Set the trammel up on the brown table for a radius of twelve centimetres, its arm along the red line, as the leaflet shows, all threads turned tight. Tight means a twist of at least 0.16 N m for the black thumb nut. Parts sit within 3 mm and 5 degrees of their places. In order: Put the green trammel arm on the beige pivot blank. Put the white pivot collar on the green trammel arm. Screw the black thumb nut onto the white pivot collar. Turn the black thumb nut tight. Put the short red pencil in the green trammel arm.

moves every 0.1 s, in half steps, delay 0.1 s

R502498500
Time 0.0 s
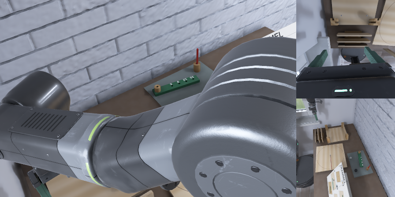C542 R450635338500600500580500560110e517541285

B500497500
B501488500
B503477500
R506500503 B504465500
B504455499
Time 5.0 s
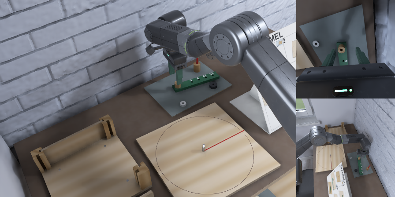C542 R505690484500600500464500593058e541599404

hold
hold
R526500501
R554502507500502500500
R573512511
R575524511
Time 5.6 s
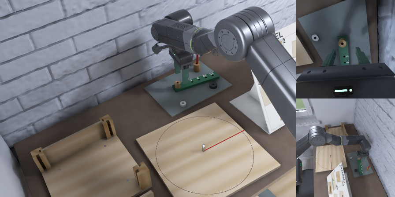C542 R513690485500600500465500594058e544597405

R554534507
R524536501
R506530497
R502518498
R500508498
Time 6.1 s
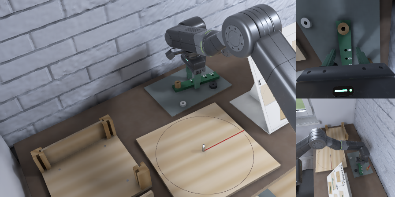C542 R522699486500600500465500594058e549597408

hold
R500498498
R500498498500502500460
R500498498500502500460
R500498498500500500460
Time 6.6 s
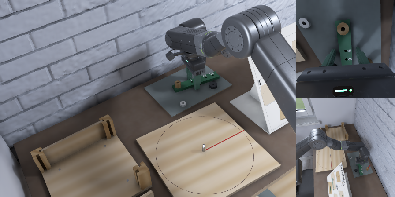C542 R522700486500600500466500594058e549598408

hold
R500498498500500500463
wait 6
R503476488
R505456476500508500500
R507454459502530500500
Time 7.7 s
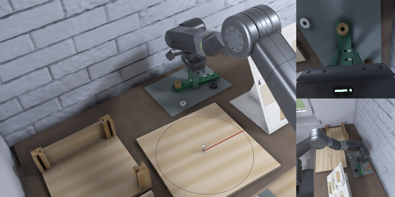C542 R522698485500600500466500594033e549596407

R509466445500554500500
R507474444500568500500
R506480452498570500500
R507484457498570500500
R507486457500572500500
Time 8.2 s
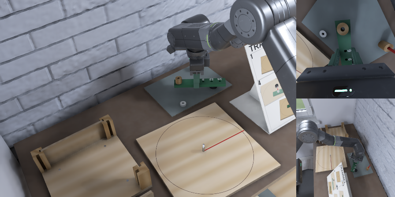C542 R524690473500600500514500599033e551582398

R508486455500572500500
R507486457500572500500
R507488457498572500500
R508488455498572500500
R508488455500572500500
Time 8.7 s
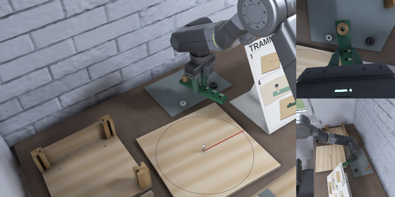C542 R526687462500600500569500573033e553573391

R508488455500572500500
R508490455500572500500
R507492457500572500500
R508492455500572500500
R508492455500570500500
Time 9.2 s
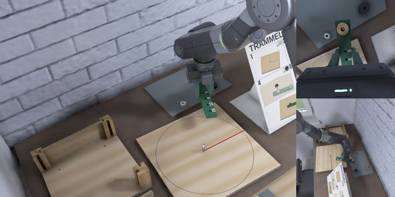C542 R528684449500600500600500506033e555566383

R508490455500570502500
R508492455500572502500
R507492457500572500500
R508494455498572500500
R509494445500572500500
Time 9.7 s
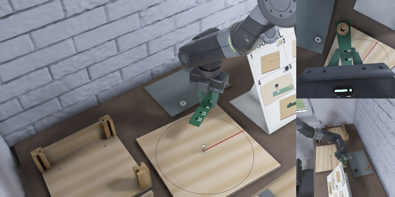C542 R530682437500600501582500442033e557559376

R511496431500566500500
R515500409500542500500
R517508395
R515518413
R511526447
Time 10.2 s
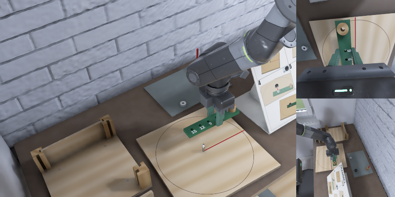C542 R533683416500600501547501412033e560552364

R505520476498502500500
hold
R502498498500500500500
R502498498
hold
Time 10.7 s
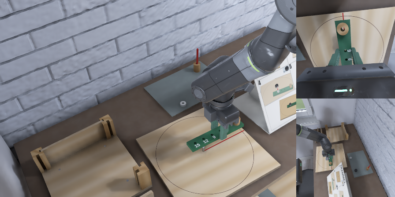C542 R534687409500600500547500412033e559552362

R500504498
R500508496
R502508496
R502508498
R502508500
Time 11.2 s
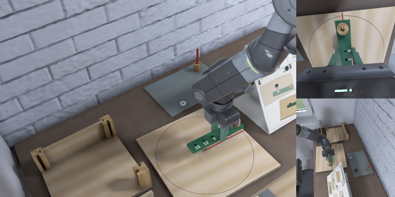C542 R534688409500600500547500412033e558553363

R500508500500502500500
R500508498
R500508498
R502510498
R502510498
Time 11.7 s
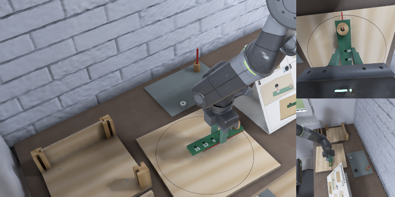C542 R534691409500600500546500411033e556554364

R502508498
R502508498
R502508498
R500508498
R500510498
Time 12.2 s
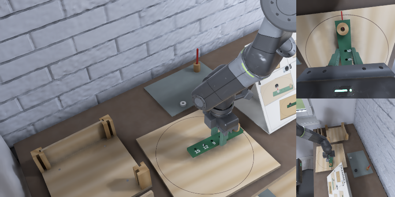C542 R534694409500600500546500411033e555555366

R502510498
R502508498
R502508498
R502508498
R502508498
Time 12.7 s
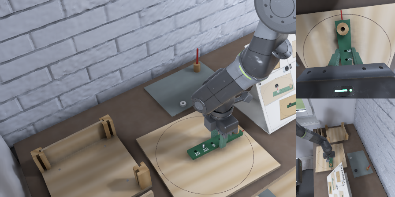C542 R534697409500600500546500411033e553557368

R500506498
R500504498
hold
hold
R502500498500500500514
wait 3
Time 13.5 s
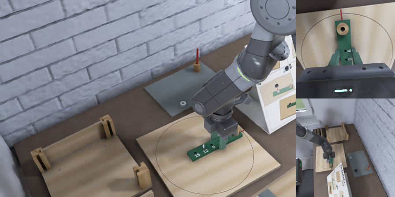C542 R534698409500600500546500411033e552558369

hold
hold
R500494500
R500476504
R494456513500498500496
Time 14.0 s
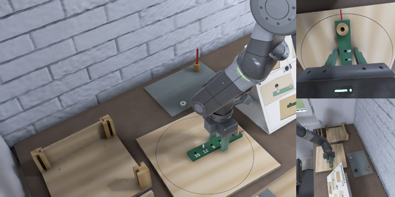C542 R534698409500600500546500411047e552558369

R479448542500496500500
R463450574500494500500
R454462595500490500500
R451472603500488500500
R449480605500488500500
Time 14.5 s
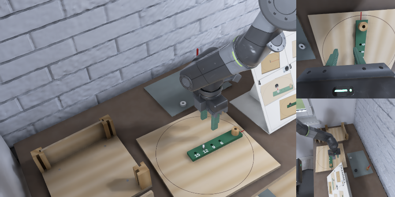C542 R527686424500600500550500414043e554557370

R449488605502488502500
R451500603502490502500
R454512597500492500500
R465526572500494500500
R479534542
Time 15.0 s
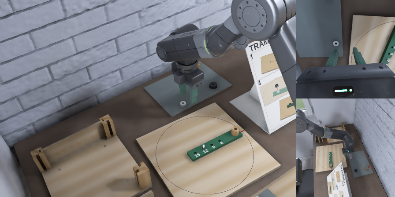C542 R513685452500600499559499419043e547572385

R492522517
hold
hold
hold
R502518498
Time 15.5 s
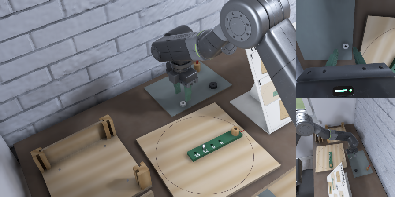C542 R510690458500600500560500420043e544578390

R502536498
R500540498
R500532498
R502522498
R502514498
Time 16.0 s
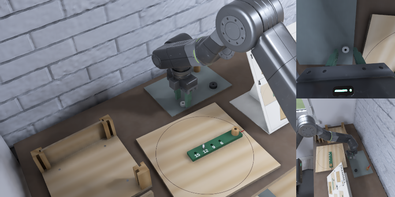C542 R510698458500600500560500420043e542582392

R500506498
hold
hold
R502498500502500500460
R502498500500500500460
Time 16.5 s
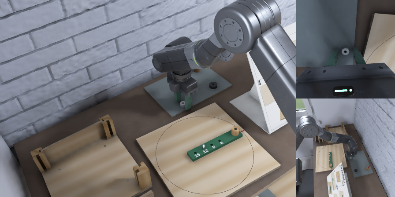C542 R510700458500600500560500420043e542583393

R500498498500500500460
hold
R502498498500500500465
hold
hold
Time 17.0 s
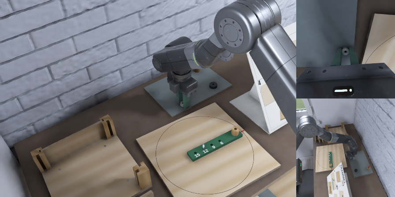C542 R510700458500600500560500420021e542583393

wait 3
R501476488500498500500
R505452472500492500500
R513444447502470500500
R517452424500446500500
R519460414500432500500
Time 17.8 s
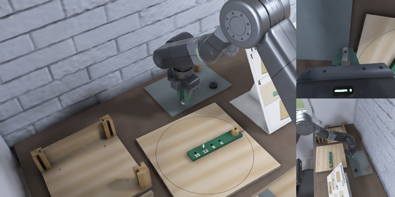C542 R512692452500600500568500427021e544575387

R519470414498426500500
R519476414498426500500
R519480414500426500500
R519482412500426500500
R521488412500426498500
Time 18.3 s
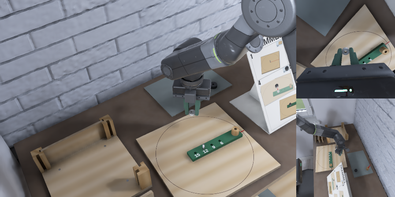C542 R516685431500600500598500479021e550560371

R521496410498428498500
R519504410498434500500
R517518426500458500500
R512530449500484500500
R507522475498496500500
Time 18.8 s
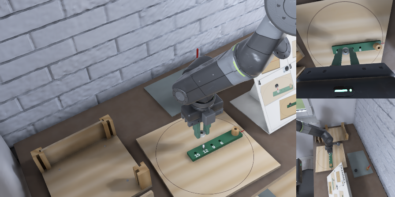C542 R522685406500600501590500544021e554553359

hold
hold
hold
R500500500
R500504500
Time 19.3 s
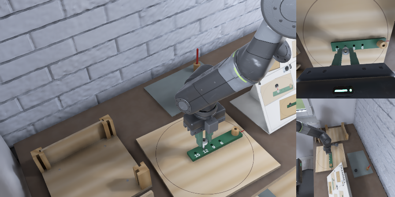C542 R522688402500600500589500546021e552553359

R502508500
R502510498
R502510498
R500510498
R500510500
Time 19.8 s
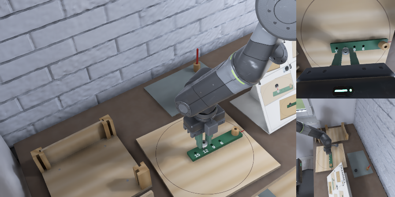C542 R522690403500600500589500546021e551554360

R502510500
R502510498
R502510498
R502508498
R502508498
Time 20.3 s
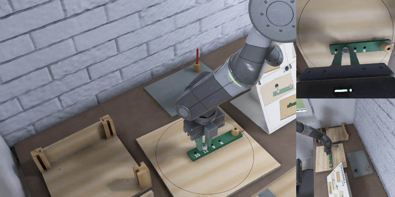C542 R522693403500600500589500546021e549556361

R502510498
R502508498
R502504498
hold
hold
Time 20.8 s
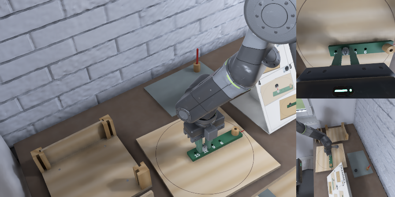C542 R522695403500600500589500546021e548557362

hold
hold
R502500498
hold
R504500499
hold
hold
R502498498
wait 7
R502498498500500500515
hold
hold
hold
hold
R500500500
R500494502500500500516
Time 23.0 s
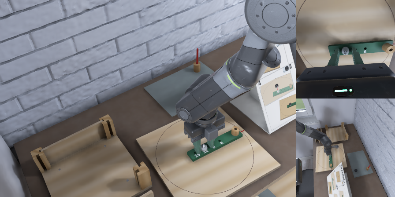C542 R522695402500600500589500546036e548557362

R500472504
R494452513500496500500
R479444542502486500500
R465448572500472500500
R460458596500454500500
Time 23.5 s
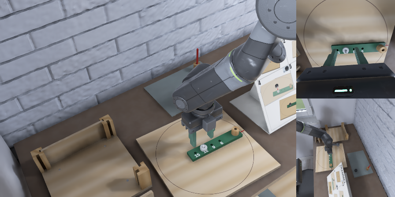C542 R521688405500600500588500548052e551555361

R463470606500440500500
R474480610500434500500
R486486611500430500500
R502492611502428500500
R519498607502428502500
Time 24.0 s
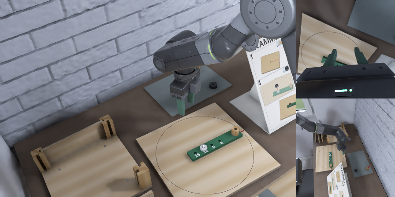C542 R512680433500600499554500584052e549563374

R536504601500430502500
R550506599502430500500
R563512594502430500500
R576516586502432500500
R585524577502446500500
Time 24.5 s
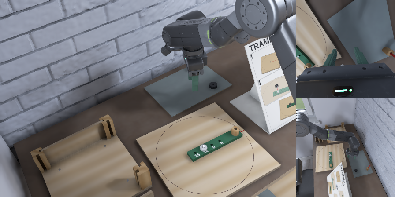C542 R520680461500600500489500599052e552574391

R582528567502462500500
R565534546500480500500
R541532525
R519518510502498498500
hold
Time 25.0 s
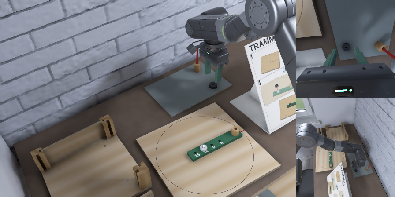C542 R540688479500600499454501589052e559582403

hold
hold
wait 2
R498498498
hold
hold
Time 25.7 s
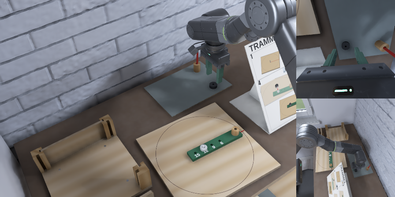C542 R541690480500600500453500588052e559582403

R500500498
R498516498
R498534498
R500538498
R500532496
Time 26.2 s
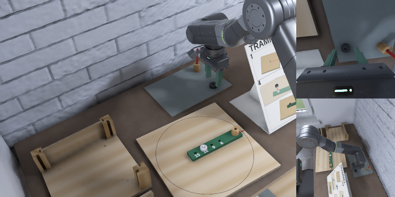C542 R540695480500600500453500589052e559584404

R500522498
R500514498
R500508498
hold
R500498498
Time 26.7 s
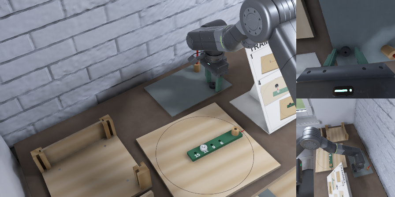C542 R541700480500600500453500589052e558587406

R500496498500500500460
R500498498500500500460
R500498498500500500460
hold
hold
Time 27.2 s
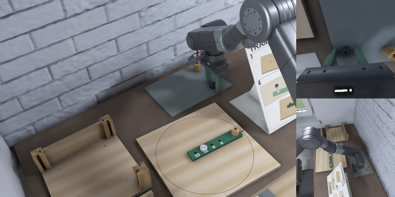C542 R540700480500600500453500589044e558587406

R500498498500500500467
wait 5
R495478489
R489458476502498500500
R476452447502482500500
R466456419500466500500
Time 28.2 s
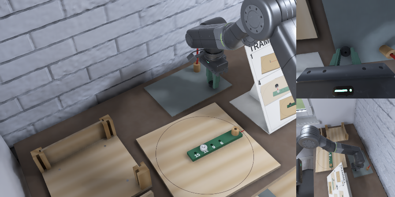C542 R540697479500600500453500588028e558584403

R460460402498448500500
R461466394498436500500
R463474393500432500500
R467478389500432500500
R472480388498432500500
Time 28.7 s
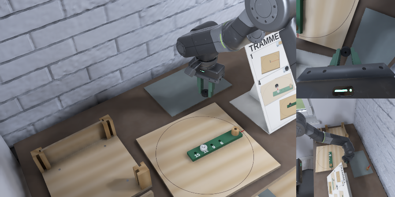C542 R530687455500600500420500560028e555567386

R476484386498432500500
R482488387500430502500
R486492385500432502500
R490500386498442500500
R493510392498454500500
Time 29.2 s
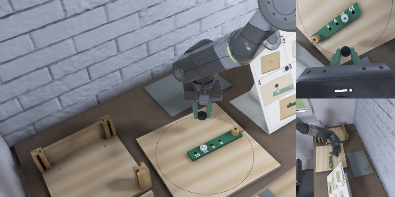C542 R523682421500600501400500493028e555556367

R498522417500472500500
R502528448
R501518476
hold
hold
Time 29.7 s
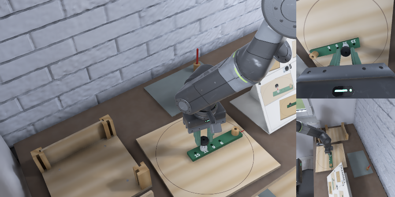C542 R522687403500600501404500470028e552553358

hold
hold
R502500500
hold
R502500500
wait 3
R502502498
R502506498
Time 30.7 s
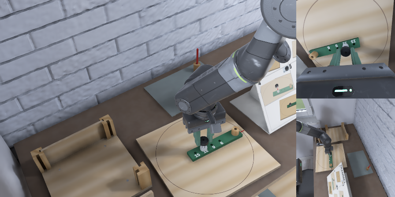C542 R522688403500600500404500471028e552553359

R502510498
R502510498
R502508498
R502508498
R502508498
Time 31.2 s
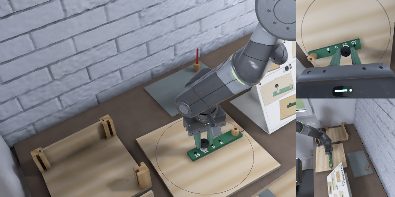C542 R522691403500600500404500471028e551554360

R502508500
R502506500
R502504498
hold
hold
R502502498500534500500
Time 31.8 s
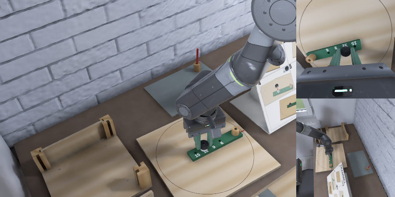C542 R522692403500600500404500471028e550555361

R500502498500572500500
R502502498500596500500
R502502498500606500500
R502502498500612500500
R502502498500612500500
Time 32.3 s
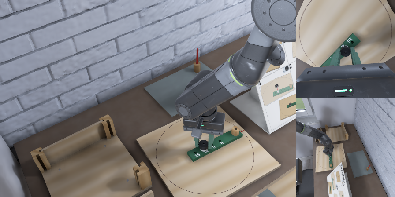C542 R522692403500600500406500535028e550556361

R502502498500612502500
R502502498500614502500
R502502498500614500500
R502502498500612500500
R502502498500612500500
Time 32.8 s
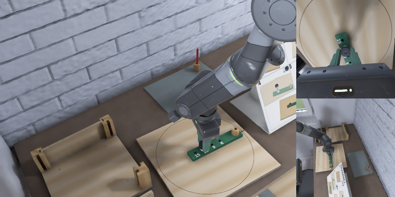C542 R522692403500600500484500599028e550556361

R502502498500614500500
R502502498500614500500
R502502498500612500500
R502502498500612500500
R502502498500614500500
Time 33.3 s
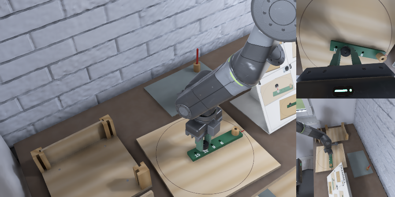C542 R522692403500600500578500563028e550556361

R502502498500614500500
R502502498500612500500
R502502498500612502500
R502502498500614502500
R502502498500614500500
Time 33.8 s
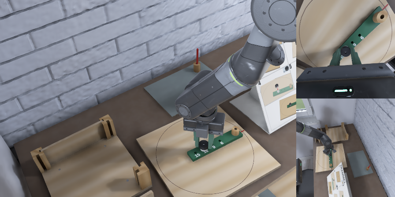C542 R522692403500600500593500463028e550556361

R502502498500612500500
R502502498500612500500
R502502498500610500500
R502502498500588500500
R502502498500560500511
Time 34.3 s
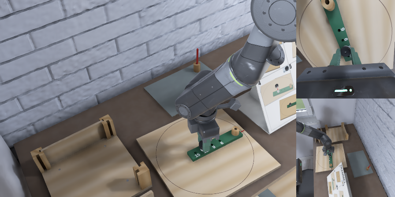C542 R522692403500600500515500401028e549556361

R502502498500532500500
hold
hold
hold
hold
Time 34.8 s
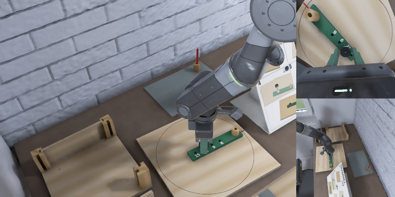C542 R522693403500600500487500401039e549556361

R500498500500466500500
R500498500500430500500
R502498498500408502500
R502498498500396502500
R502498500500392500500
